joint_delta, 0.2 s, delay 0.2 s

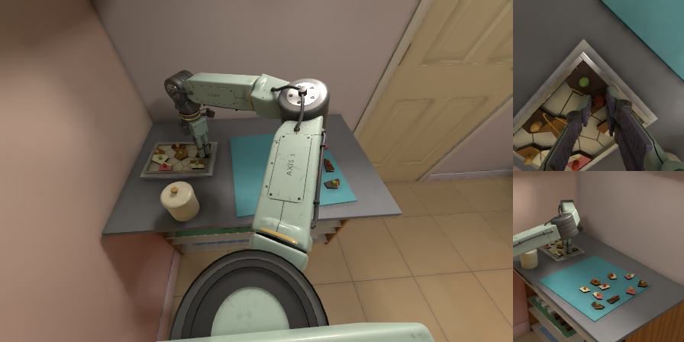R joints 26 106 -99 88 -73 82 107, 762 170 44, 0 0 -100, -74 -68 0, 22. Torso joints 498. Base. Camera 232 -5 541, 63 -4 -77, -7 -100 0

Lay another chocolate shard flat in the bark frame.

R503510509504509508502487 B500500500
